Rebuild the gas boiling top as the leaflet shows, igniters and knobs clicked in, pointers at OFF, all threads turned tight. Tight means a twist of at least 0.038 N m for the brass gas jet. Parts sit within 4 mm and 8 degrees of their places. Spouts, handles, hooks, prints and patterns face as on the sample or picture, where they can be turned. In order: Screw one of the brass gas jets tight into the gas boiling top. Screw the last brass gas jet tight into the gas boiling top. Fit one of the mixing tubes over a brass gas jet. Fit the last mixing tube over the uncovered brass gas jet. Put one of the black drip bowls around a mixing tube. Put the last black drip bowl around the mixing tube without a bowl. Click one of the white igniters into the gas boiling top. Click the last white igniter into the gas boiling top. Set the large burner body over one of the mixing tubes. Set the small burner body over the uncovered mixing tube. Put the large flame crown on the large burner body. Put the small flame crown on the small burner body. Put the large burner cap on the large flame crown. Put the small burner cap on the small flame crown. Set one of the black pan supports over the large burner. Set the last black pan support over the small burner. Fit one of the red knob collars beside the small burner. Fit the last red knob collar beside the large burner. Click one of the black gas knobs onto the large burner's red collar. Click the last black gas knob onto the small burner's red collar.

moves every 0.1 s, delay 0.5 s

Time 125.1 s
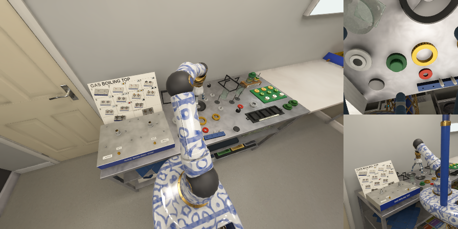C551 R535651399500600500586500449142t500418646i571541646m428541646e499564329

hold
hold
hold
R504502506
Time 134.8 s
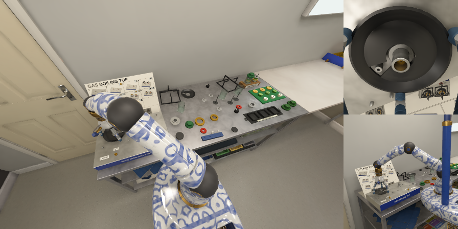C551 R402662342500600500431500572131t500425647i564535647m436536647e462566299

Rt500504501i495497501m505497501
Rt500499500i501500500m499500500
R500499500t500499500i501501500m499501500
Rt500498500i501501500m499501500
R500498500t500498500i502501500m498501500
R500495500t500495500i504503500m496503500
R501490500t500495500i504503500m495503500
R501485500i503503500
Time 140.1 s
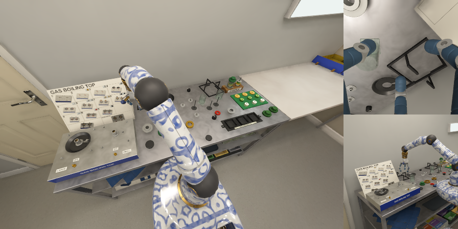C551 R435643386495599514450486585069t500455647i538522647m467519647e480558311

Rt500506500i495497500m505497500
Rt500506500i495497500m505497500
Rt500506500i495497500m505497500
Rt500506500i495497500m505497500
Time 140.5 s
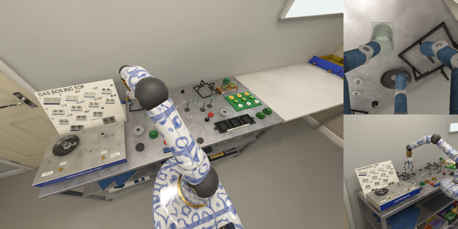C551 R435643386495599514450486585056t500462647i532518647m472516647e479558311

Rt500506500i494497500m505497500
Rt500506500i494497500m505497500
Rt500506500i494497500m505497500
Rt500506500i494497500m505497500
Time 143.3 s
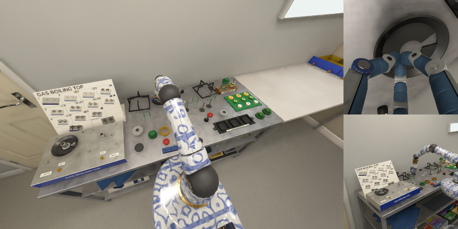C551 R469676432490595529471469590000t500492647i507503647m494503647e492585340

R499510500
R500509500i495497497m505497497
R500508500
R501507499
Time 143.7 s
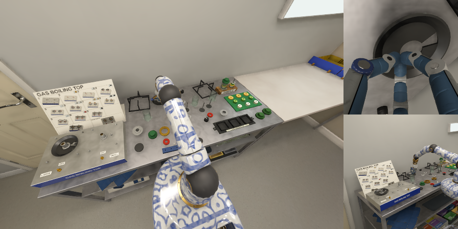C551 R469676432490595530471469590000t500492647i507503647m494503647e492585340

R501504497
R502502494t500503498
R504502491
R505501489500500500500
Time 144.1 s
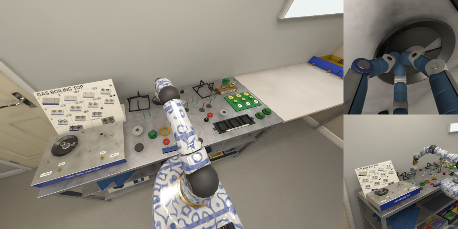C551 R468680432490595530472469591000t500492647i507503647m494503647e491588341

R506501487t500502499
R506501484
R507501482i495496497
R508501482
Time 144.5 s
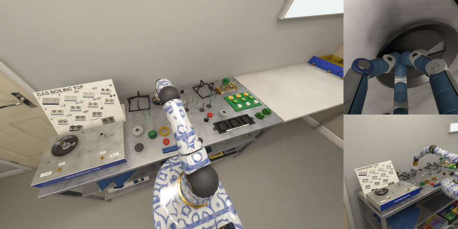C551 R469682431490595530472468591000t500493646i507504647m494503647e491587341

R507501483t500502499
R506501485m505497497
R505501488
R505501490
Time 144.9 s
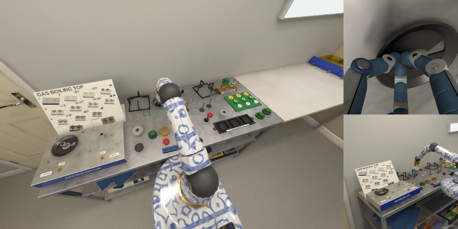C551 R471682425490595530472468590000t500493646i507504647m494503647e492581338

R503501493
R502500495
R501495498
R500489501t500502499
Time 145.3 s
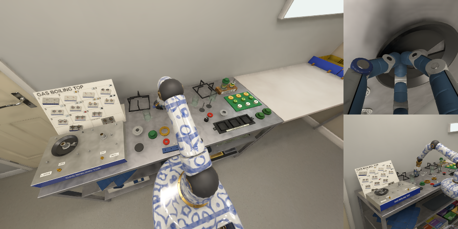C551 R474682419490595531472468590000t500492646i507503647m494503647e494574335

R500486502
R500487501
R500492500
hold
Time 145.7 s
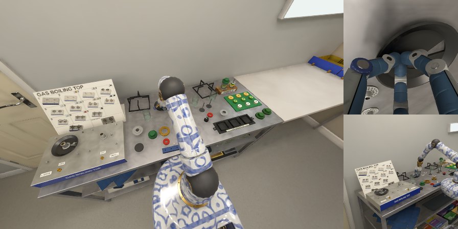C551 R475682415490595530472468590000t500492646i507503647m494503647e494572333

hold
hold
R499497502497497498500t500496501i501500500m499501500
R498494505494493496500t500469507i527515507m472517507
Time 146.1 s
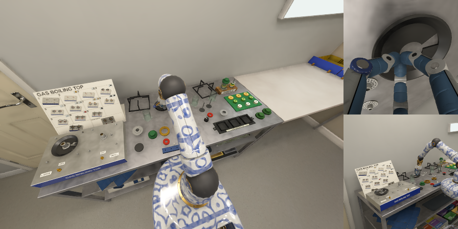C551 R475677415490595530472468591000t500491646i507503647m494503647e495569332

R496494510491490495500t500437504i555532503m445533504
R494496514489489494500t500440499i560535497m439536497
R493500516488488494500t500457492
R494503515488488495500t500480494m481511493
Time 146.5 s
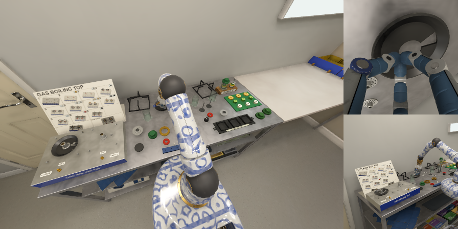C551 R475676415490595529471469591000t500491646i507503647m494503647e495569331

R497506511491491496500
R499507505494494498500i502502499
R499505501497496499500t500501500
Rt500502500i499500499m501499499
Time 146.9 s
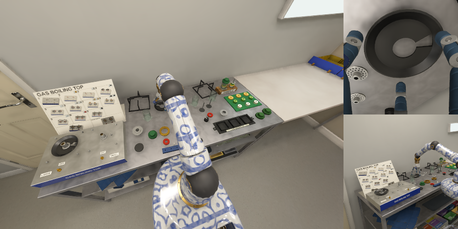C551 R473674419495599514455485588125t500429651i561534651m439536652e494577337

R500500500500500500500i499500500
hold
R501501500
R501506500
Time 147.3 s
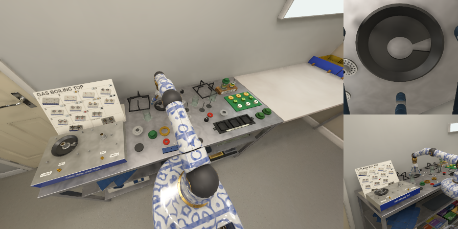C551 R472677422499600501444499583142t500415646i572541647m428542647e494596345

R501511500
R500512500
R500511500
R500507499
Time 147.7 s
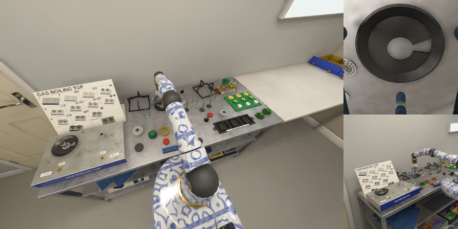C551 R472677422499600501443499582142t500417646i572541646m429541646e494598345

hold
hold
Rt500503500i497498500m504498500
R500500500499501500500t500506500i495497500m505497500
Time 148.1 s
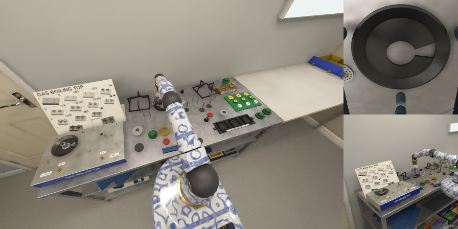C551 R472681422499600501443499582142t500417646i572541647m429541646e494600346

Rm505497500
Rt500504500i496498500m505497500
Rt500504500i496498500m505497500
Ri498499500m501499500
Rt500504502i493496502m508496502
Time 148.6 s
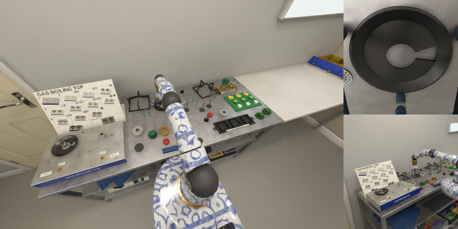C551 R472683422499600501443499582142t500418646i571541647m430540646e494600346

Rt500510503i485491504m516491504
R500498500t500515503i478487504m523487503
R500493500500501500500
R500485500501504501500t500516503i479489503
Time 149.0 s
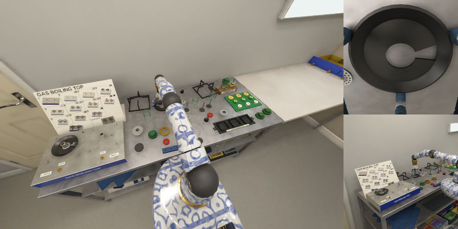C551 R472683422499600500444500583134t500424646i565538646m436537646e494601346

R499480498501510501500t500515503
R499478496500515500500
R499479494499517500500
R498479493499518500500
R498479490500518500500
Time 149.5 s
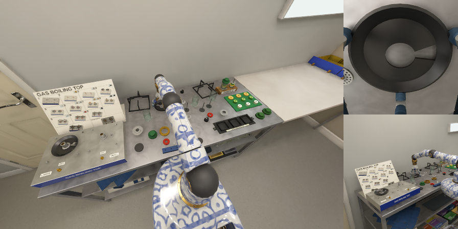C551 R472682422500600500445500583131t500425647i564536647m438536647e494601346

R497481487500517500500
R497481485500517500500
R496482484499517500500
R496483482499517499500
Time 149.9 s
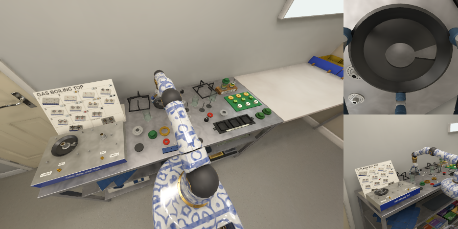C551 R472673421499600500462499593131t500425647i564536647m438536647e494593344

R495484481500517499500
R494485479500518500500m520487503e491478481
R495485478499518500500e491480480
R494486477499517500500
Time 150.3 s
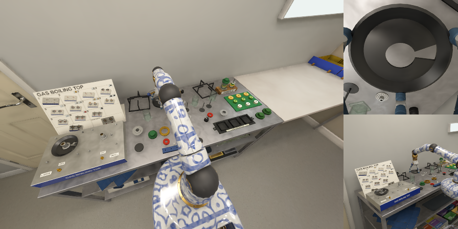C551 R471665416499600501486499599131t500425647i564536647m438536647e492583339

R494488477500517500500
R494489476500517500500
R494489476499517500500
R494490476499517500500i481488504m521488503
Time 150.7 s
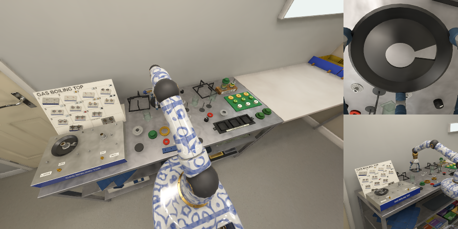C551 R468657407499600501516500599131t500425647i564536647m438536647e489572331

R494492476499517500500
R494492477500517499500
R494493477500517499500
R495494478499517500500
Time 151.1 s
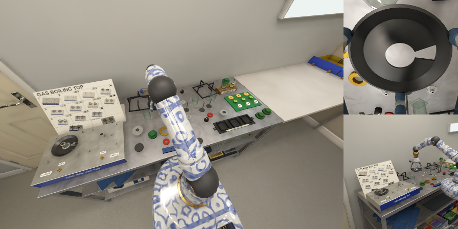C551 R466653398499600501539500592131t500425647i564537647m437535647e486563322

R495495480499517500500
R495496481499517500500
R495497482500518500500
R496498484500517500500
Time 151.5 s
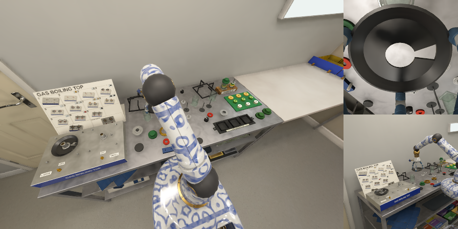C551 R463648386499600501565500576131t500425647i564536648m438535647e484557313

R497498486499517500500
R497499488499517500500
R498501490500517500500
R498501492500517500500
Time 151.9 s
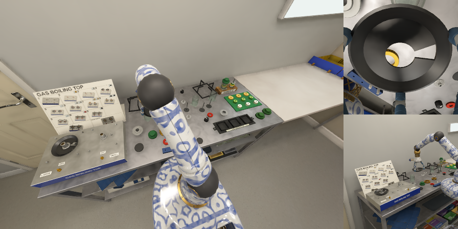C551 R461646377499600500583501556131t500425647i564536648m438535647e484552305

R499502494500517500500
R499502497500514499500
R500502499500510499500
R500501500500505500500
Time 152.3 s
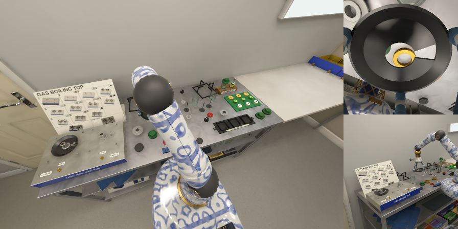C551 R459646371499600500595501532131t500425647i564536648m438535647e483550300

hold
hold
B500502500
B500506500
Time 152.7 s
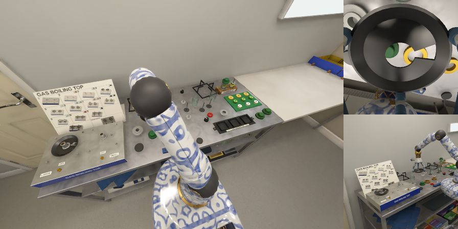C551 R458647368499600500600501508131t500425647i564536648m438535647e481550298

B500513500
R499499499i480488503m520487502 B500521500
B500527500
B500532499
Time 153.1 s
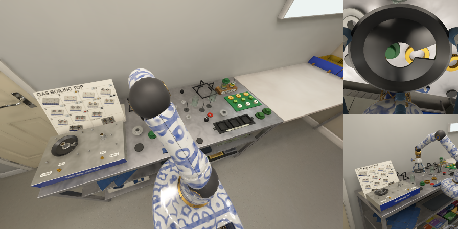C551 R458647368499600500600501503131t500425647i564536648m438535647e481550298

B500537499
B500542499
B500545500
B500547500
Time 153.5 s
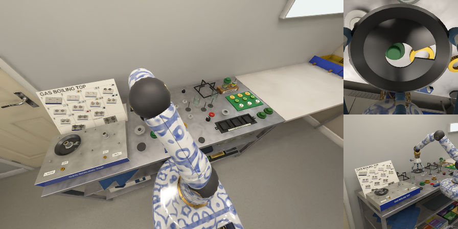C551 R458647368499600500600501503131t500425647i564536648m438535647e481550298

B500549499
B500549499
B500548500
B499546500
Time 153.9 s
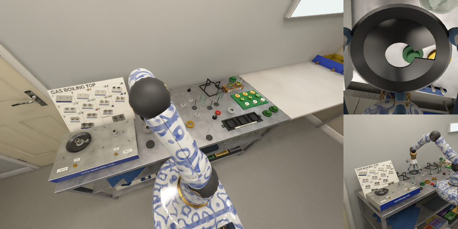C551 R458647368499600500600501503131t500425647i564536648m438535647e478550297

B499544499
B500540499
B500535500
B500530500
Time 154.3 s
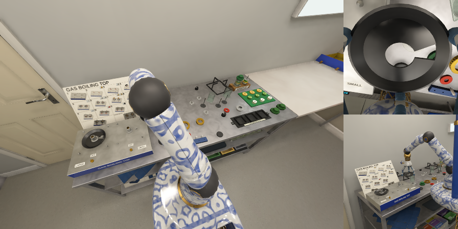C551 R458647368499600500600501503131t500425647i564536648m438535647e481550298

B500524500
B500517500
B500510500
hold
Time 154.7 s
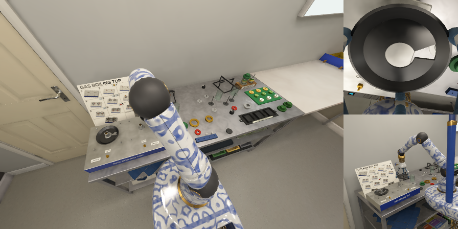C551 R458647368499600500600500503131t500425647i564536648m438535647e479550297

hold
R501499500500501500500
R499500498500504500500
R498502496500508500500
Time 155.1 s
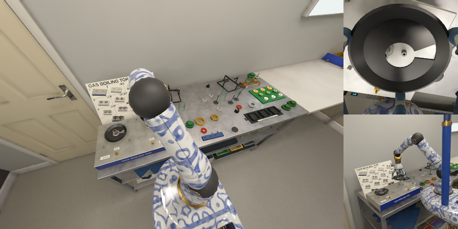C551 R458647368500600500600500503131t500425647i564536648m438535647e482550298

R497505491500512500500t500516503i481487503m520486502
R494507485500515500500
R493510483500516500500
R494512484500515500500
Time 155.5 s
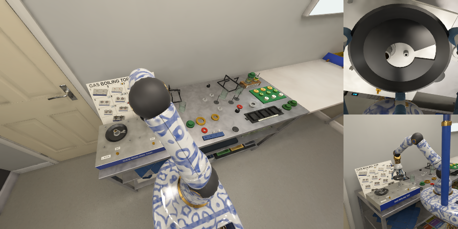C551 R458647368499600500600501503131t500425647i564536648m438535647e481550297

R496511490500511500500
R498508496500508500500
R500504499
hold
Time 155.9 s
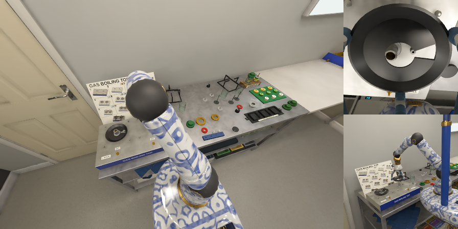C551 R457649365499600500599501489131t500424647i564536648m438535647e480550295

hold
hold
R500504499
R500509498500501501500
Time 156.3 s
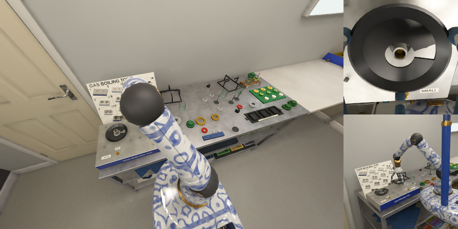C551 R455654359500600500595500468131t500424647i564535648m438535647e477550293

R500511498
R501511499
R501511500
R500511500
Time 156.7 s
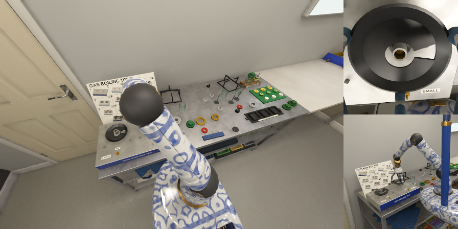C551 R455655359500600500594500467131t500424647i564535648m438535647e477550293

R500511499
R500509499
R500504500
hold
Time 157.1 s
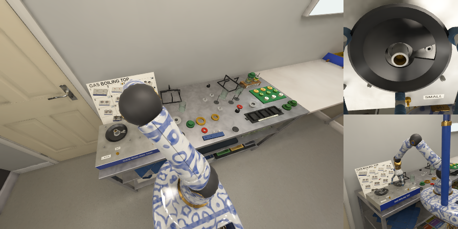C551 R455660359499600500594501466131t500424647i564535648m438535647e476552294

hold
Rt500508502i491494502m509493502
Rt500501500i500500501m500500501
R500499500t500499500i501500500m499501500
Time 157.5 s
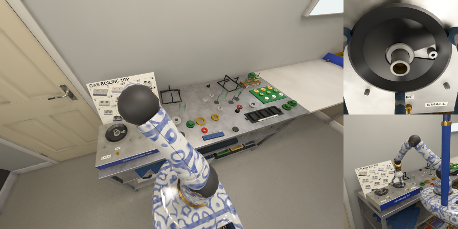C551 R455664358499600500594501466131t500424647i564535648m438535647e474553295

Rt500499500i501501500m499501500
Rt500498500i501501500m499500500
Rt500498500i502501500m498501500
R500495500t500495500i505503499m493504500
R501490500t500496500
R501485500t500498500i502503500m496503500
R500482500i501502500
R499484500t500501500
R500489500
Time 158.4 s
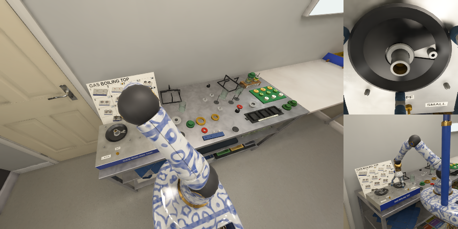C551 R455664358499600500594501466138t500421647i567537647m435536647e474553295

R501495500
hold
hold
hold
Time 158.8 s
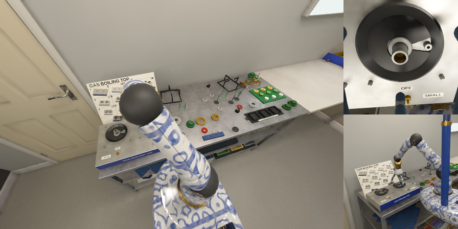C551 R455657358499600500594501466142t500417647i572541647m428541647e477551293

hold
R506496500t500506500i495497500m506497500
R514493499t500512500i490494500m511495500
R527494499t500511500i490494500m509495500
R539497498500499500500t500509499i491495499m509495499
R546500498t500506500i491495500m509495500
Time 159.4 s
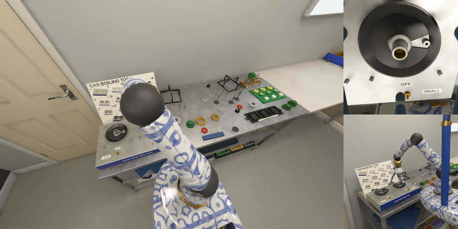C551 R455655358499600500594501466142t500418647i572541647m428541647e478550293

R549502498500499500500t500505500i490495500m509495500
R550504498500499499500t500505500i490494500m509494500
R550505497500499499500t500507500i490494500m509495500
R550506498t500508500i490494500m509495500
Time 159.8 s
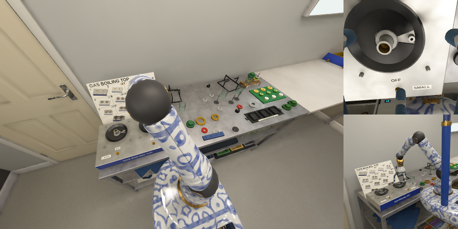C551 R464653358499600500594502466125t500430647i561535647m439535647e482547292

R550507498500499499500t500508500i490494500m510495500
R550507498t500508500i490494500m510494500
R550507498500499499500t500508500i490494500m510494500
R549507498t500508500i489494500m511494500
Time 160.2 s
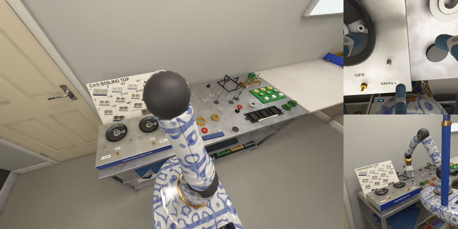C551 R485654357498600501595502468102t500437647i549528647m450529647e491543292

R549508498500499499500t500510500i489494500m511494500
R550509497t500512500i489494500m511493500
R550508498500499500500t500512500i489494500m511493500
R550508498500499500500t500512500i489494500m512493500
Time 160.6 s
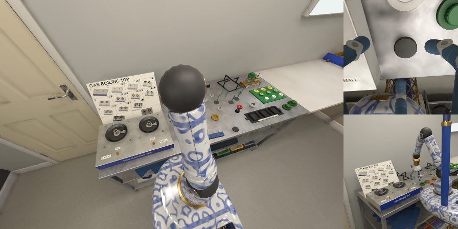C551 R508657356499600501595502469077t500448647i537521647m462522647e499541295

R550509498500499499500t500513500i495497500m506497500
R549510498500499499500t500513500i495497499m505497499
R548510498500499499500t500512499
R545510498500499499500t500502498i493496497m507496497
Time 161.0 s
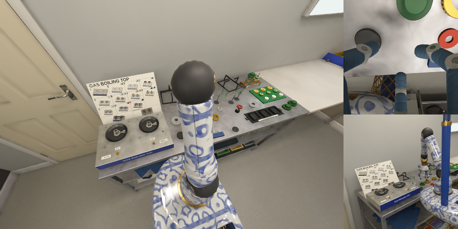C551 R527661355499600501596501471053t500459647i526515647m473516647e506542300

R540510498500499499500t500502500i499499500m501499500
R528509499t500502500i498499499m502499499
R515508500t500508497i493496496m507496496
R506505500t500501501i502501501m499501501
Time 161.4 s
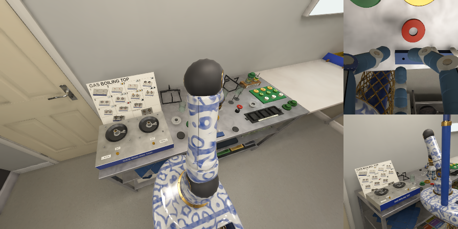C551 R552665354499600501596501472025t500477647i516510647m483510647e514545309

Rt500501500i500500501m501500500
Rt500504498i495497497m506497497
Rt500500501i503502501m497502501
hold
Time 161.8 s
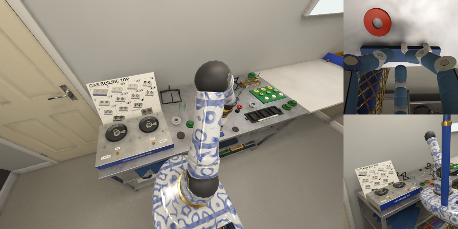C551 R567670354499600500596501473017t500481646i513507645m487508646e522550317

Rt500497502
R500502500
R501506500
R501511500
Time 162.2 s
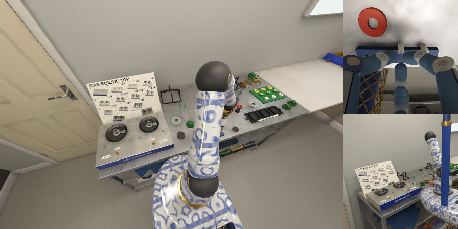C551 R568671354500600501596500473010t500484645i510506645m490506644e523551318

R500515500
R500515500
R500512500
R500507500
